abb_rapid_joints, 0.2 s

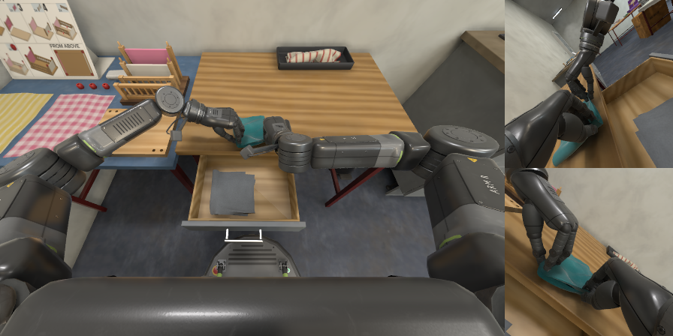R joints 78 35 -93 124 13 -81 89, 486 -49 837, 33 8 -94, 93 12 34, 0, tips 14 36 126, 19 51 126, 3 51 127, -13 48 122, -27 49 110. L joints 67 42 -68 94 113 -52 -56, 483 52 837, 2 -36 -93, -3 93 -36, 1, tips 15 -36 126, 23 -53 126, 3 -51 127, -13 -47 122, -28 -49 109. Torso joints 220. Base. Head 0 54. Camera 120 0 1288, 49 0 -87, 0 -100 0
T_ROB_R: MoveAbsJ [77.7,34.8,-92.7,124.4,12.8,-81.5,89.1], vmax, fine, tool0;
T_ROB_R: g_MoveTo 0.0;
T_ROB_R: Set_thumb [13.7,36.3,125.8];
T_ROB_R: Set_index [18.8,51.4,125.8];
T_ROB_R: Set_middle [3.3,51.2,126.6];
T_ROB_R: Set_ring [-12.8,47.5,122.0];
T_ROB_R: Set_little [-27.3,49.2,109.6];
T_ROB_L: MoveAbsJ [67.3,42.0,-68.2,93.8,113.2,-51.6,-56.2], vmax, fine, tool0;
T_ROB_L: g_MoveTo 1.0;
T_ROB_L: Set_thumb [14.9,-35.7,125.7];
T_ROB_L: Set_index [22.7,-52.6,126.2];
T_ROB_L: Set_middle [3.2,-50.9,127.4];
T_ROB_L: Set_ring [-13.0,-47.1,122.0];
T_ROB_L: Set_little [-28.0,-49.3,109.3];
Set_torso [219.7];
Set_base [0.0,0.0,0.0];
Set_head [0.0,54.4];

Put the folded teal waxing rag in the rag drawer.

T_ROB_R: MoveAbsJ [77.7,34.8,-92.6,124.6,12.9,-81.7,89.1], vmax, fine, tool0;
T_ROB_R: Set_thumb [17.5,60.0,117.7];
T_ROB_R: Set_index [19.3,37.7,120.8];
T_ROB_R: Set_middle [4.3,43.6,123.3];
T_ROB_R: Set_ring [-12.5,46.4,121.1];
T_ROB_R: Set_little [-27.4,49.5,109.5];
T_ROB_L: MoveAbsJ [67.4,42.0,-68.2,93.8,113.2,-51.7,-56.1], vmax, fine, tool0;
T_ROB_L: g_MoveTo 0.0;
T_ROB_L: Set_thumb [17.4,-59.5,116.9];
T_ROB_L: Set_index [20.5,-41.5,121.7];
T_ROB_L: Set_middle [4.7,-42.4,123.1];
T_ROB_L: Set_ring [-12.9,-46.7,121.8];
T_ROB_L: Set_little [-27.5,-50.1,109.3];
Set_base [-0.1,0.0,0.0];
